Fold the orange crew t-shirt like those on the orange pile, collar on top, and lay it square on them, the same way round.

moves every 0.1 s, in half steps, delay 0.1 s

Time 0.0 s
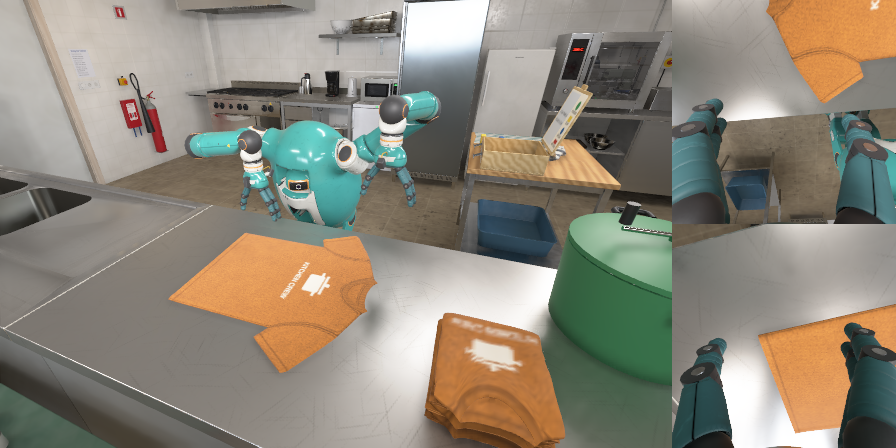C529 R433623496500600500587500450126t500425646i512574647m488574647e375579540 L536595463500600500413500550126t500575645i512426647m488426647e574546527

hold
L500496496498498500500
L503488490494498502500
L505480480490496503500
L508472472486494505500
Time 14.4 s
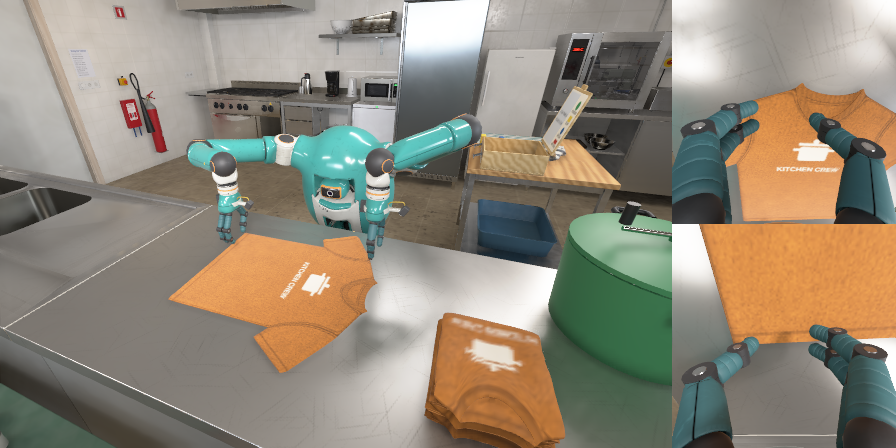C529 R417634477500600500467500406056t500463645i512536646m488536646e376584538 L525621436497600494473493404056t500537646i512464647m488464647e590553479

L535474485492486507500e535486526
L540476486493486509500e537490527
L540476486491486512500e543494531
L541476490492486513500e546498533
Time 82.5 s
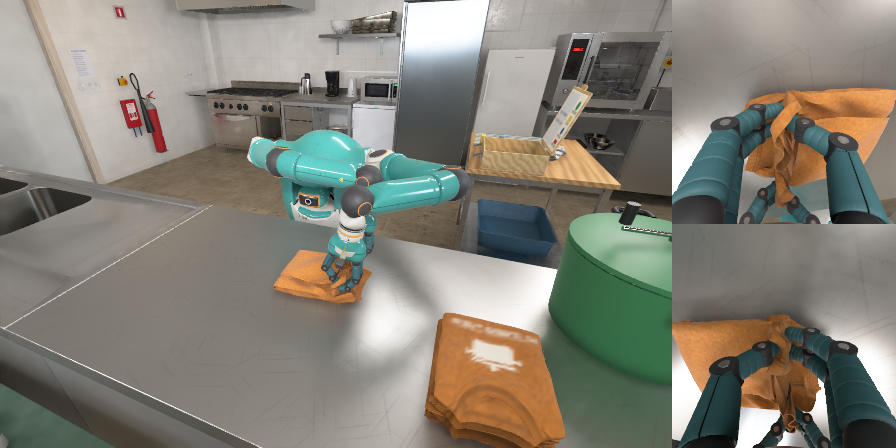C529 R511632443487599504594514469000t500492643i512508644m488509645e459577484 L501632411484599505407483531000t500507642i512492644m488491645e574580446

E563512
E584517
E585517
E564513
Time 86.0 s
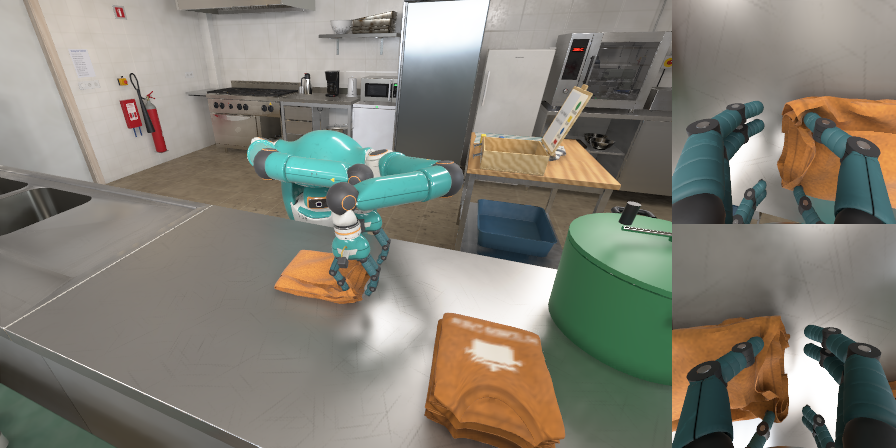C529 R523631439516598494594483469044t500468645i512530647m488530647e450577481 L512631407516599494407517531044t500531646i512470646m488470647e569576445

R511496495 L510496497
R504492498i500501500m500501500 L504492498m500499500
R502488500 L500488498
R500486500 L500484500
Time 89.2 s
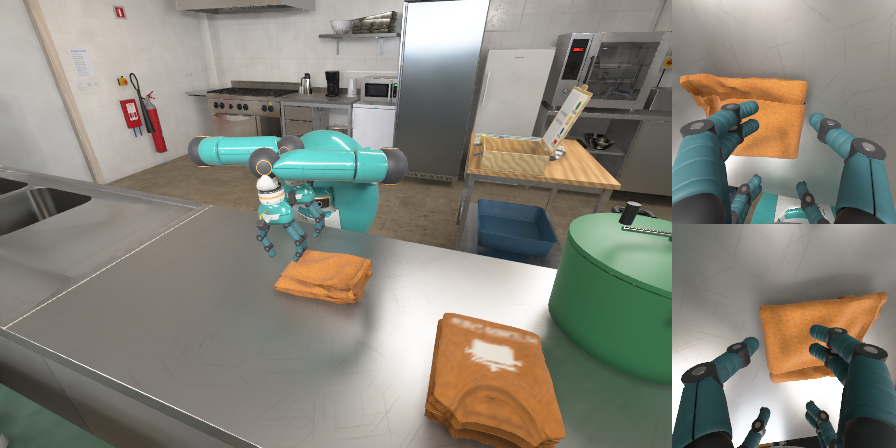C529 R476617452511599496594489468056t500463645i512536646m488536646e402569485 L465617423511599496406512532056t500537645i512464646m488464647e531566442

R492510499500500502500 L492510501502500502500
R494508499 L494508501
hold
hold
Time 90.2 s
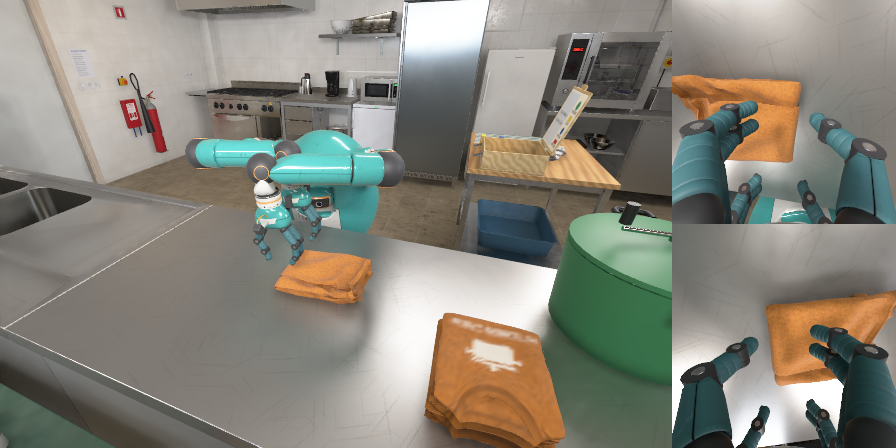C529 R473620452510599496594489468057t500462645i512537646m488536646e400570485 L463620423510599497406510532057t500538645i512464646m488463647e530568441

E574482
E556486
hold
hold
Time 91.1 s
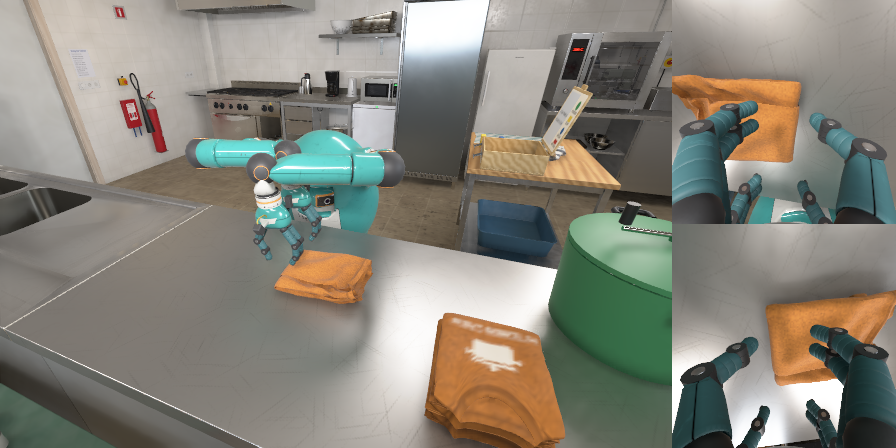C529 R473620452510599496594489468057t500462645i512537646m488536646e400570485 L463620423510599497406510532057t500538645i512464646m488463647e530568441

R496538505493500501500t500502500 L495538502490502502500t500497500i500502500
R494544504491500500500t500508499i500494499m500494499 L494544504490502502500t500492499i500506500m500506499
R494538504491502500500t500503500i500498500m500498500 L495538502493500501500t500497500i500502500m500502500
R496534505493502501500t500507499i500494499m500494499 L496536503493500501500t500501500
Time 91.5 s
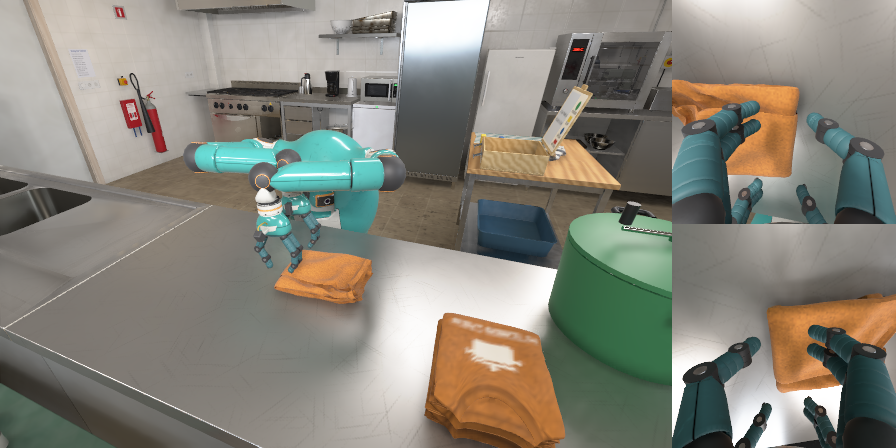C529 R472627453509599491594488468049t500467645i512533646m488533646e398573485 L462627424509599491406512532049t500533645i512467646m488467646e531570441

R498532504493500501500t500497501i500501501m500502501e495502502 L496532503493502501500
R498528504493500501500t500497501e495502502 L499528502493502501500m500499500
R498524504493500501500 L499524502493500501500
R499522502496502500500m500501500 L500522500495500502500
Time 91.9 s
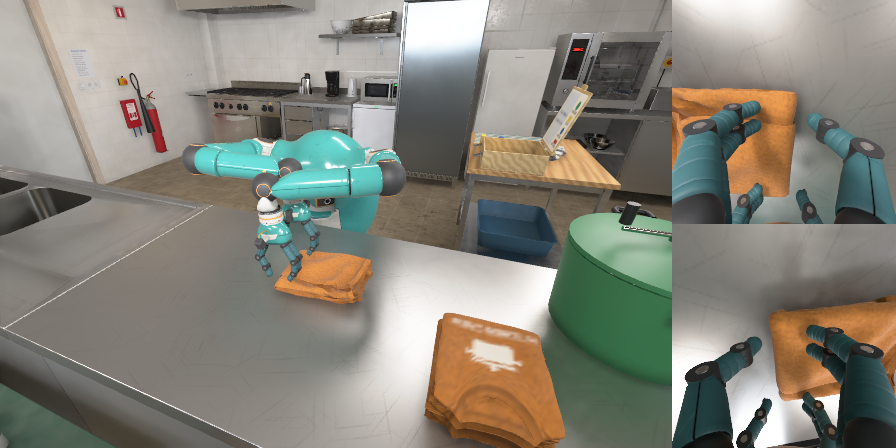C529 R472634454508599485594487468050t500466645i512533647m488533647e396574486 L462634424508599485406513532051t500535645i512467646m488466647e531573440

R498518499496502500500 L498518499495500502500
R499516502495500502500 L499518502496500500500
R499514502 L499516502496502500500
R500514500497500501500 L500512500
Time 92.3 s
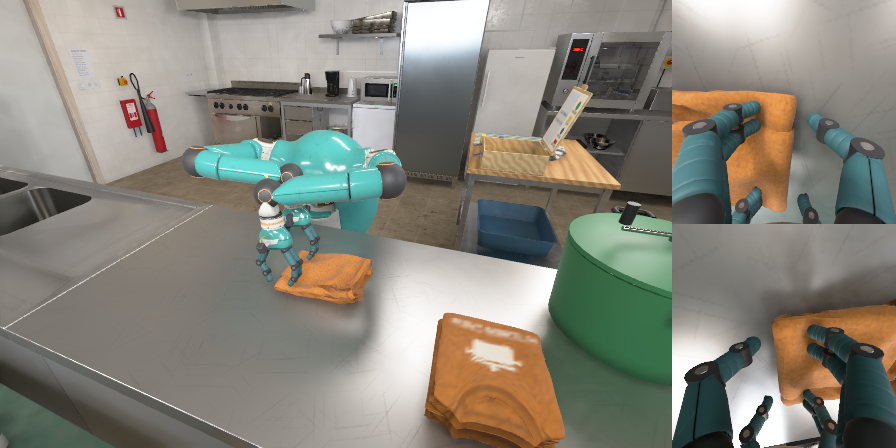C529 R471638454507598481594487468051t500465646i512533647m488534647e396576485 L462638424508598482406513532052t500535645i512466646m488466646e532575439

R500512500 L500508500497500501500
R500508500497500501500 L500508500
R500506500i500501500 L500508500497500501500e499492502
R500508500498500499500 Le499492502
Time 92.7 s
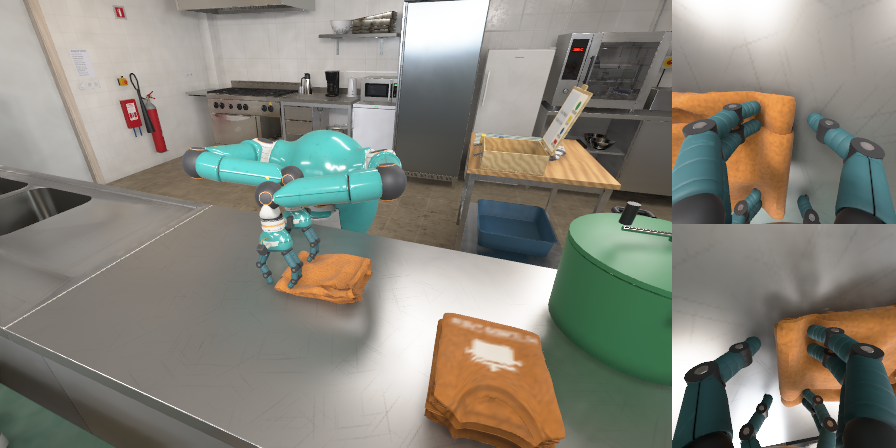C529 R471639454507598480594487468051t500465646i512533647m488534647e396577485 L462640424507598480406513532051t500535645i512466646m488466646e532575439

hold
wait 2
Rt500502500i500498500m500498500 Lt500498500i500501500m500501500
Rt500506499i500495499m500495499 Lt500494500i500504500m500504500
Rt500510499i500492499m500493499 L501504498t500489498i500508499m500508499
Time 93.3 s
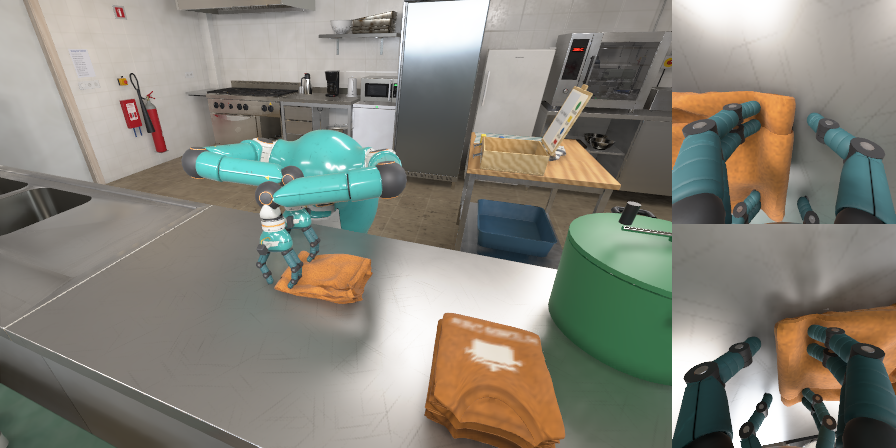C529 R471640454507598479594486468051t500465645i512534647m488534647e396577485 L461640424507598479406513532051t500535645i512466646m488466646e532574440

Rt500510499i500492499m500493499 Lt500488498i500510499m500510499
Rt500497501i500501501m500502501 L500504500500500500500t500504501i500498501m500501501
Rt500492501 Li500495501
Ri500504501m500506501 Lm500496502
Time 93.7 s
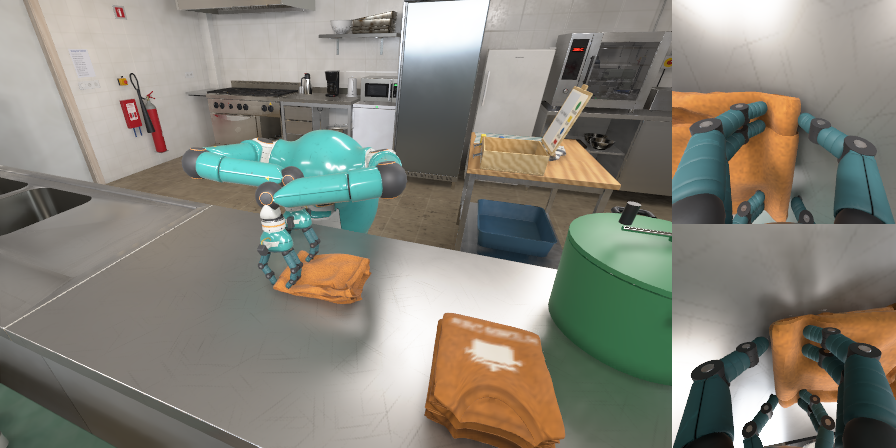C529 R472640454508597479594486468037t500474644i512529646m488528646e396577485 L462640424507597479406514532035t500525644i512474646m488471646e532574440

Rt500495501i500501501m500502500 Lt500501500i500499500m500499501
Rm500501500 Li500501500
Rt500500501i500498500m500497500 Lt500498500i500503500m500502500
Rt500503500i500497500m500496500 L501504498t500496499i500503499m500503499
Rt500510498i500492498m500492498 Lt500491498i500507499m500507499
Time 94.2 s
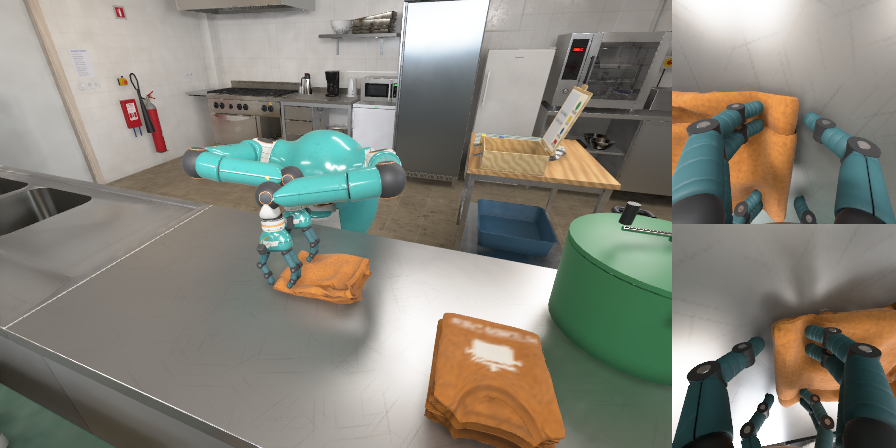C529 R471640454508597479594486468044t500470645i512530647m488531647e396577485 L461640424507597479406514532044t500531645i512470647m488470647e531574440

Rt500515496i500488497m500488497 Lt500487497i500510498m500511498
Rt500512497i500489498m500490498 Lt500490498
Rt500493502i500503502m500504502 Lt500506502i500496501m500498501
Rt500490503i500505503m500506502 Lt500509503i500495501m500497502
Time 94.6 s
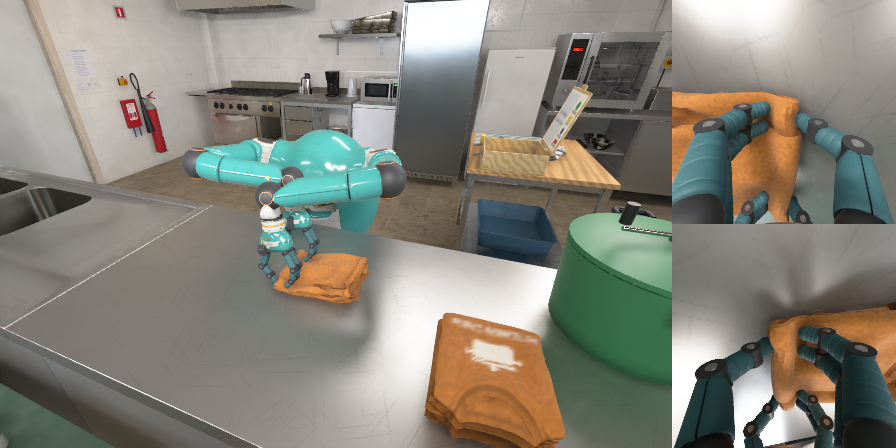C529 R472640454508597479594486468022t500482642i512522644m488521644e396578485 L462640424507597479406514532025t500519643i512479645m488477645e532574440

Rt500491503i500506503m500507502 Lt500510503m500496503
Rt500501500i500501501m500500501 Lt500499500i500501500m500499501
R500504500t500506499i500497500m500495499 Lt500491498i500505499m500503499
Rt500511498i500493499m500491498 Lt500486496i500509498m500507498
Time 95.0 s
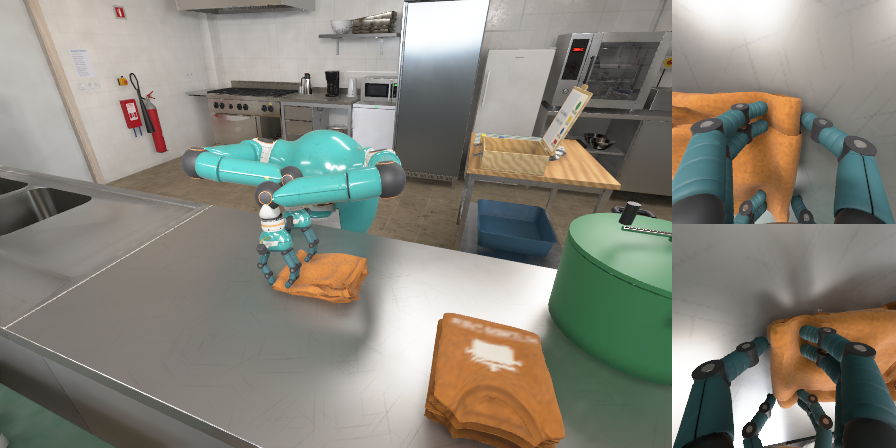C529 R471640454508597479594486468034t500474645i512525646m488526647e395577485 L461640424507597479406514532036t500528646i512474646m488475646e531574440

Rt500510498i500493499m500492498 Lt500499500i500500501m500501501
Rt500506499i500495499 Lt500497499i500502500m500504500
Rt500502500i500497500m500498500 Lt500497500i500503500m500505500
Rt500499500
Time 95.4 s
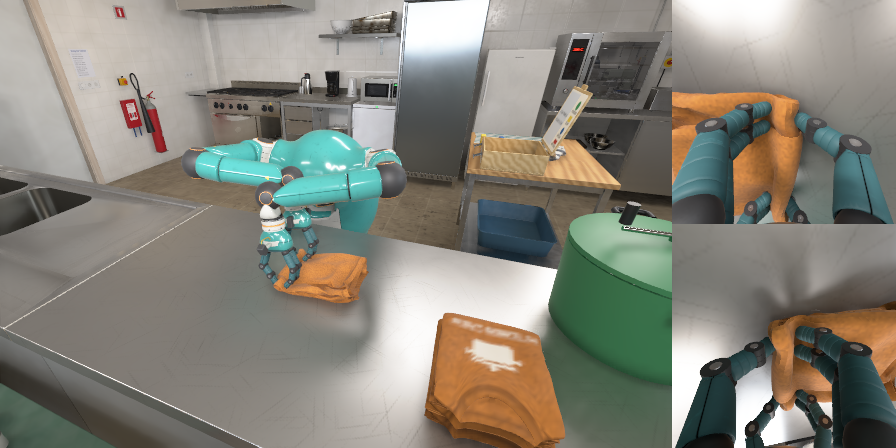C529 R472640454508597479594485468017t500484643i512520645m488518645e395577485 L462640424507597479406514532025t500520644i512478646m488477646e532574440

Rt500496501i500500501m500502501 Lm500505500
Rt500494502m500503501 Lt500494499i500505499m500508499
Ri500500502m500503502 Lt500495499
Rt500498501i500502501m500502501 L498504499t500491497i500508498m500511498
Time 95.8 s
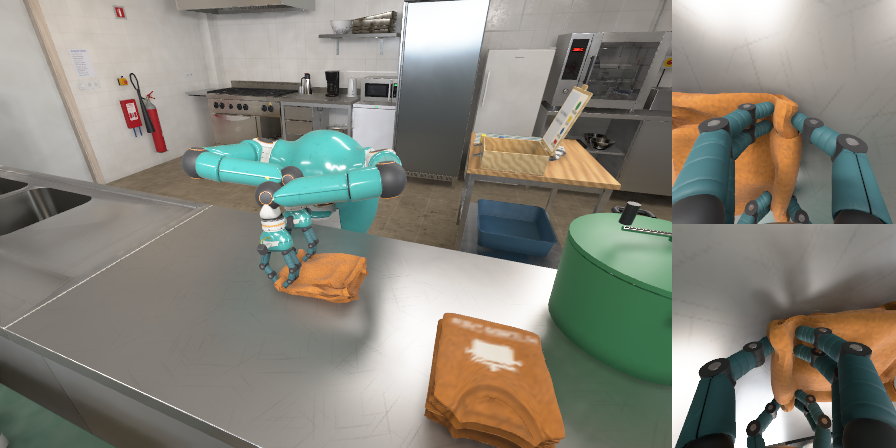C529 R472640454508597479594485468021t500481644i512520645m488519646e395577485 L462640424507597479406514532018t500516644i512482645m488480646e532574440

Rt500507498i500496499m500496499 Li500507498
Rt500515495i500491497m500489497 Lt500496499i500505499m500507499
Rt500517493i500488496m500487495 Lt500499500i500502500m500504500
R498504499t500517493i500486496m500486495 Lt500498500i500502500m500505499
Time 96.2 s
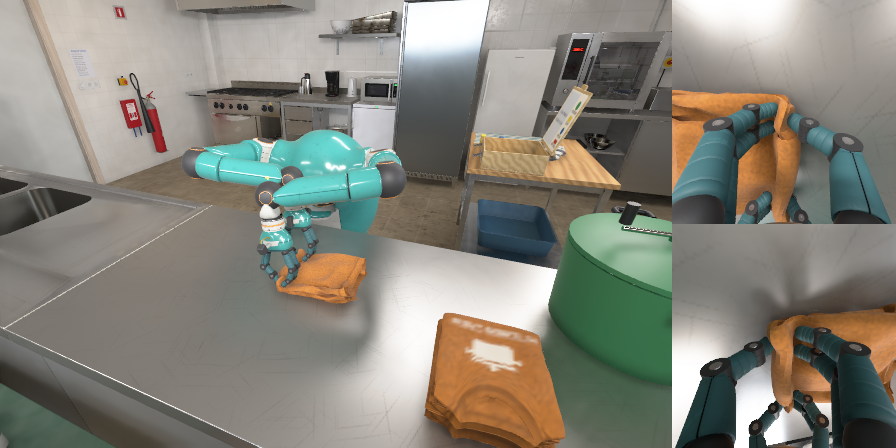C529 R472640454508597479594485468015t500485643i512518645m488516645e395577485 L462640424507597479406514532008t500511643i512486645m488485645e532574440

Rt500511495
Rt500512495i500488497m500488496 Lt500493497i500506498m500508498
Lt500490496i500509497m500511497
Rt500513494i500488496m500487496 Lt500484493i500513495m500515495
Rt500514493i500487496m500487495 Lt500484492i500514494m500515494
Rt500515493m500486495 Lt500484492m500515494
R498504499 Lt500484492
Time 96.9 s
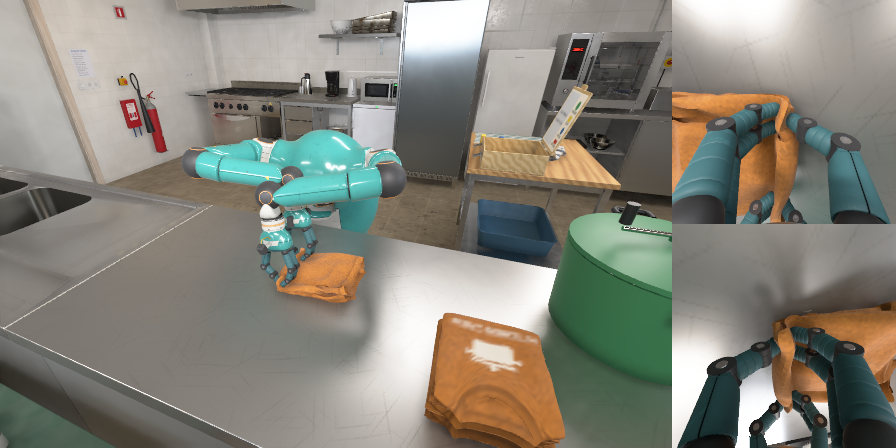C529 R472640454508597479594486468004t500491642i512513645m488512645e395577485 L462639424507597479406514532004t500509643i512488645m488487645e532574440

Ri500487495
Rt500516492i500486495 Li500514495
Rm500485494
Lm500516494
Li500514494
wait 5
R498500499 L500500500
R498494499 L500494500
R499486497 L500486500
R501478498 L500480500t500483492
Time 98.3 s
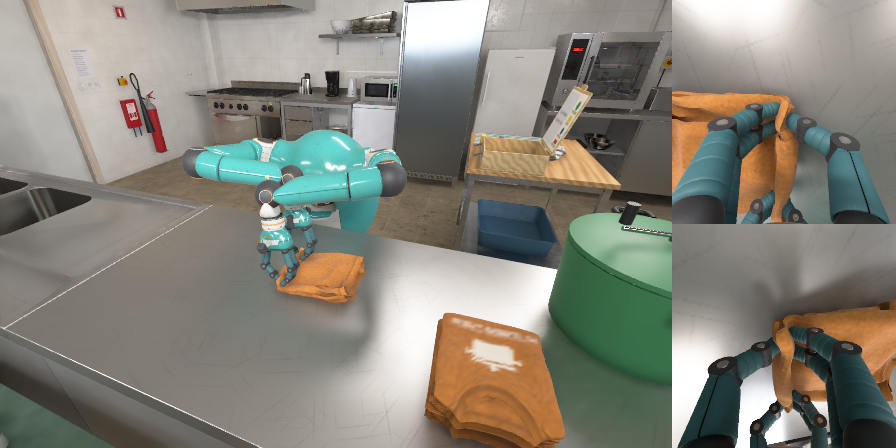C529 R471639454508597479594486468004t500491643i512512645m488511645e395577485 L462639424507597479406514532003t500509643i512489645m488489645e532574440

R502474501 L501474498i500514494
R503470499499500502500 L501470498t500483491
R503466499 L503466499499498502500i500515494m500515494
R504462500501500503500 L504462500501498503500
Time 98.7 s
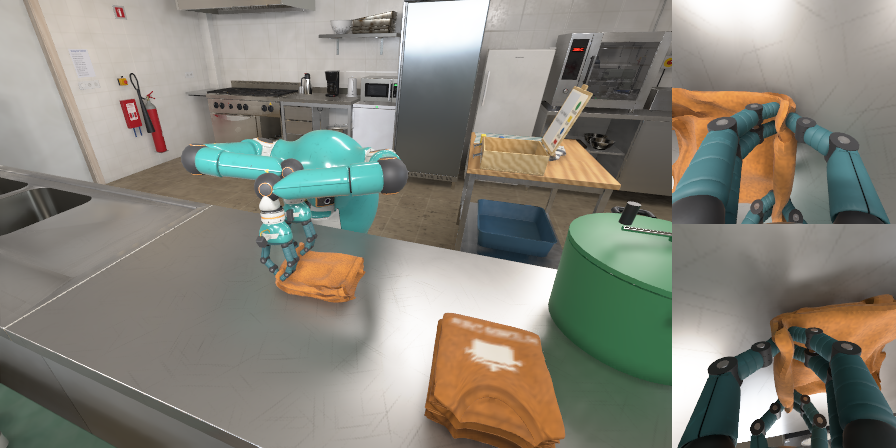C529 R472633453507597479594486468003t500491643i512511645m488511645e396574486 L462633424507597479406514532003t500509643i512489645m488489645e532571440

R505458498500500504500 L505458498501500503500
R505454498500500504500 L505454498500500504500
R507454499500500504500 L505454498500500504500m500515493
R508454497499500506500 L505454498499500506500
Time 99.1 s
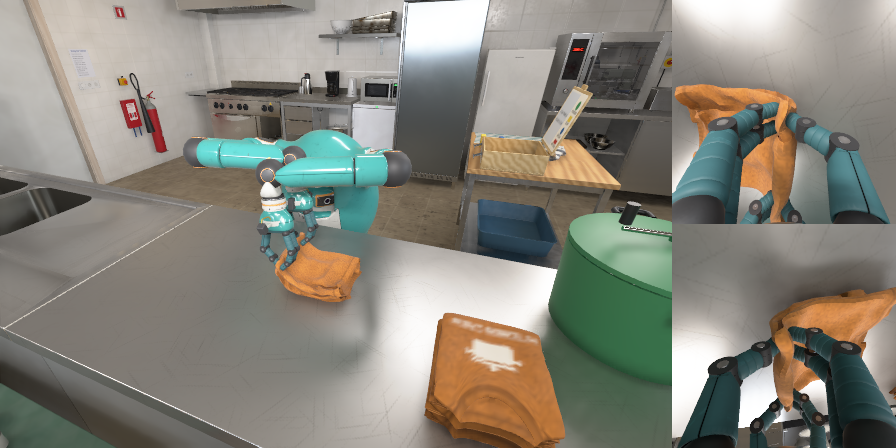C529 R473624453505598479594489468003t500491643i512511645m488511645e399569486 L463624424504598479406511531003t500509643i512489645m488489645e535567441

R507454499499500506500e522464504 L508454497499500506500e510490502
R506456496499500506500 L508456497499502506500e519482507
R506458496498500508500i500487495 L508458497499500506500
R510458498498500508500 L508458497499500506500
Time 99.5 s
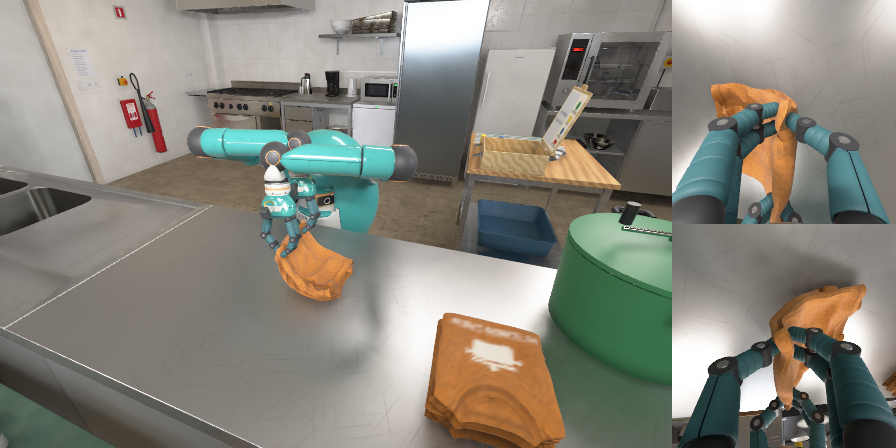C529 R474614453500598478595493468003t500491643i512511645m488511645e403561487 L464614423500598478405507532003t500509643i512489645m488489645e539563442

R510458498498502508500 L509458495498500508500
R509458495498502508500t500517491 L509458495498500508500
R509460495498500508500 L510460498498500508500
R509460495498500508500 L509460495498500508500
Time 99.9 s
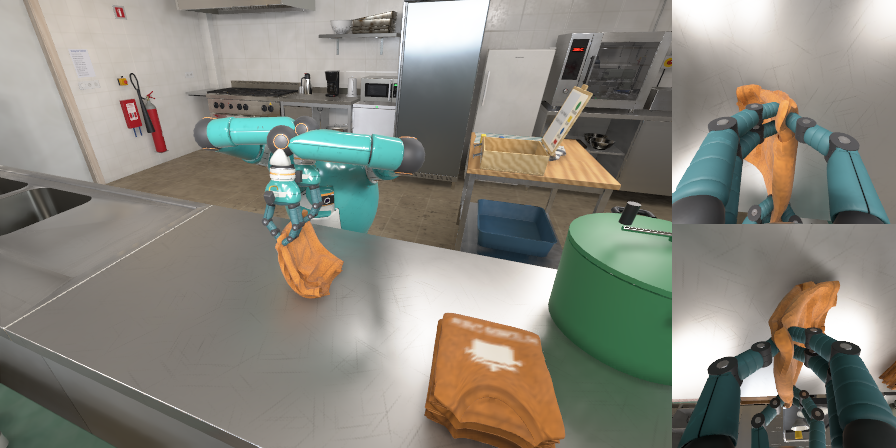C529 R476604452494597477595498468003t500491643i512511645m488511645e409556488 L466604422494597477405502532003t500509643i512489645m488489645e543560444

R511462496498500508500 L509462495498500508500
R511464496498500508500 L510464494498500508500
R509464495497500507500 L512464494498500508500
R510464494497500507500 L512464494497500505500
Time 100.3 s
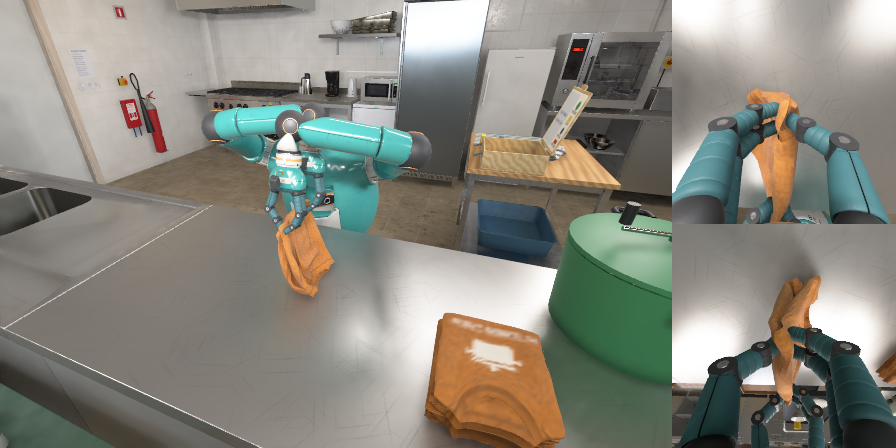C529 R478596451488596476595504468003t500491643i512511645m488511645e415551488 L468596421488596476405496532003t500509643i512489645m488489645e547558445

R510466494497498507500 L509466495497500505500
R509468495497498505500 L509468495497498505500
R507468494497498505500 L512468493497496505500
R510470494497496505500e521480512 L513468491497494505500
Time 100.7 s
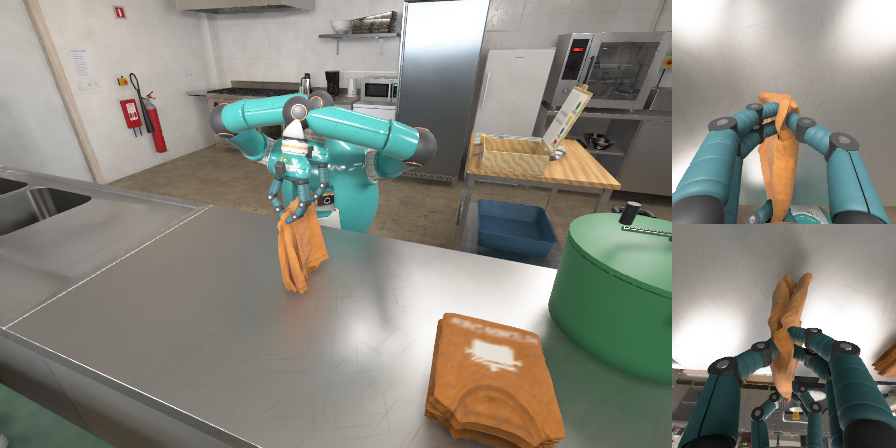C529 R480588450484595474595508469003t500491643i512511645m488511645e421547490 L470588420484595474405493532003t500509643i512489645m488489645e550556446

R507472494497492505500 L513470491497494505500
R505470494496492505500 L514472493497492505500e513486510
R505470494496490505500 L515472492497490505500
R504474495497488505500 L516474490497488505500
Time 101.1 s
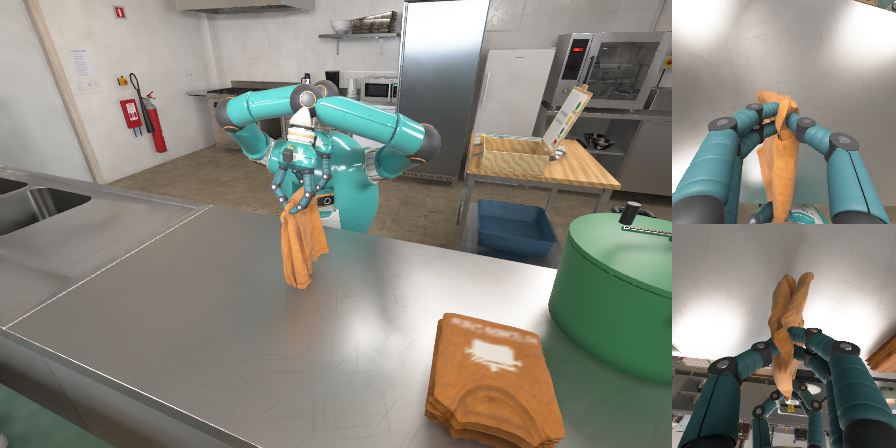C529 R481581448482594471596510473003t500491643i512511645m488511645e425544492 L473581418481594472404489527003t500509643i512489645m488490645e552553448

R505474494497486507500 L516474490497486507500
R503476493498486508500 L518476491497486507500
R502476492498484508500 L519476489497484507500
R502478492498484510500 L519478489498482508500
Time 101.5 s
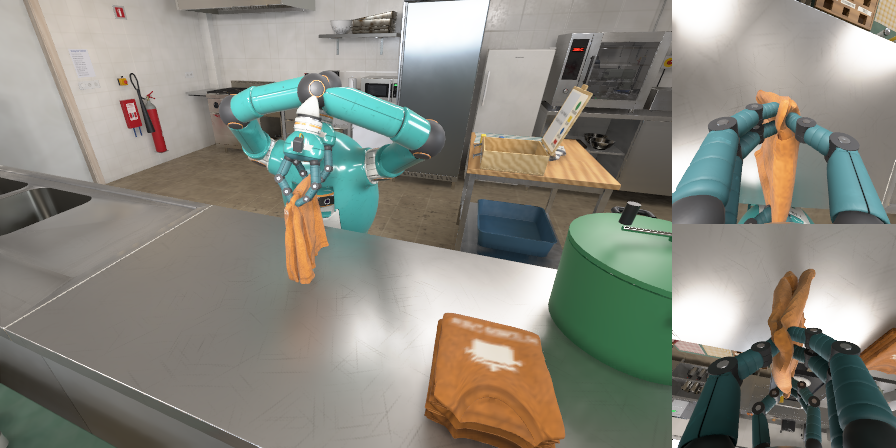C529 R482576447480593468597515483003t500491643i512511645m488511645e428542493 L477576416480592468403485518002t500509643i512489645m488490645e555552450

R500478491498482510500 L519480489498482510500
R500480491498480510500 L521480488498482510500
R500480491497480512500 L520480490498480513500
R500482491497480512500 L520480490498478513500
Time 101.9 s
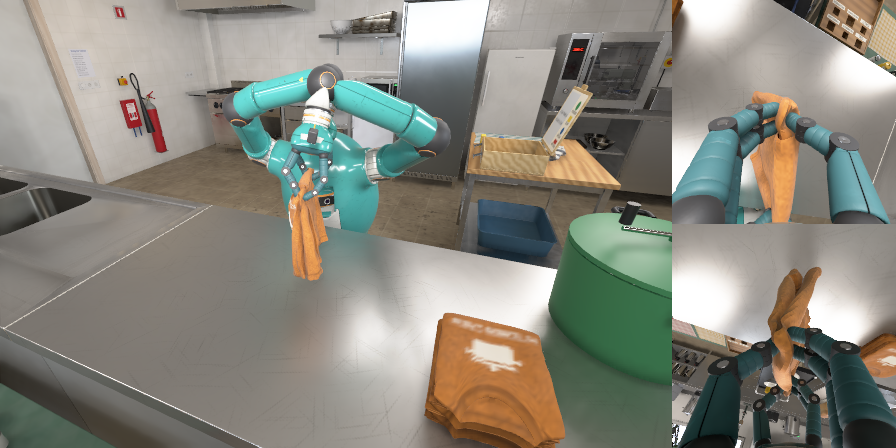C529 R482571445478591464598522496003t500491643i512511645m488511645e430540494 L481571413478590463402478505002t500509643i512489645m488490645e559551451

R499482488498478513500 L522482491497478512500
R498482486498478514500 L523484489497478512500
R498484486496478514500 L523486489498478514500
R498486486496476513500e501490507 L523486489498476514500t500483491
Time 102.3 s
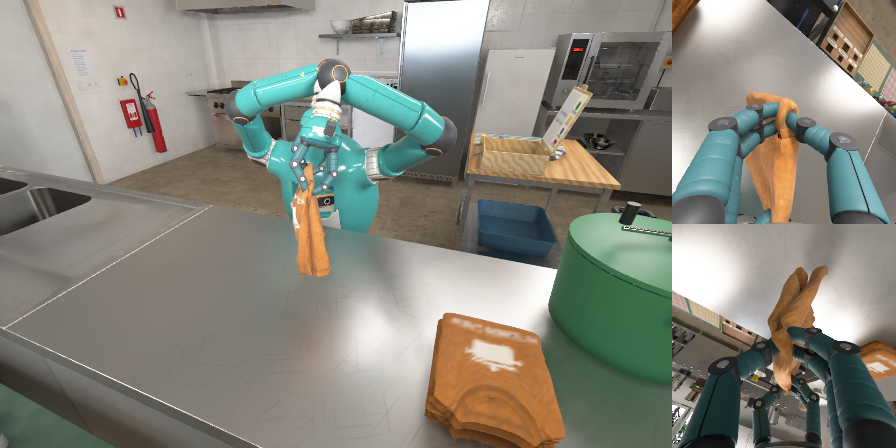C529 R482567442476588458594531511003t500491643i512511645m488511645e432539495 L486567411476588458406469489002t500509643i512489645m488490645e563550453

R498486486495476515500e501490507 L520486490496476514500
R496486485495476515500e500492504 L520488490495476515500
R497488483495476515500 L522488491495476515500i500515493
R498490481495476515500 L522490491495476515500
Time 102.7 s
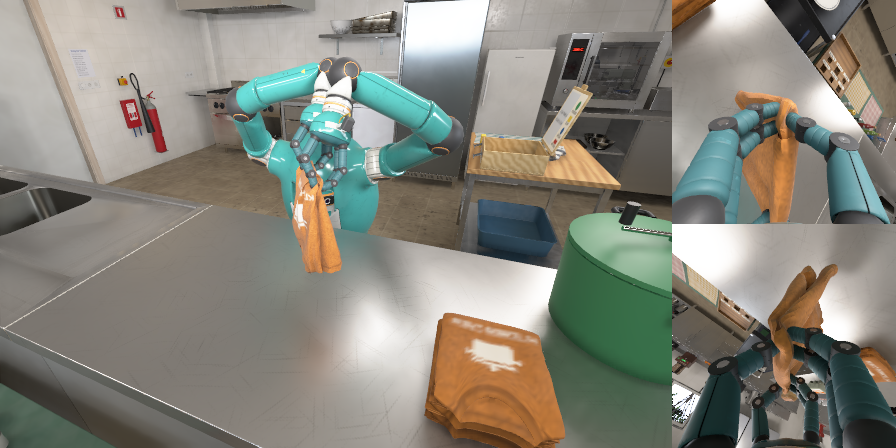C529 R481564438475583451587542527003t500491643i512511645m488511645e432537497 L490564409474583451413458474002t500509643i512489645m488490645e568551455

R496490480493476514500 L520490490493476514500
R496490480493476514500 L520492490493476514500
R496492480493476514500 L520492492493476514500
R497492479491476514500 L520492492491476514500
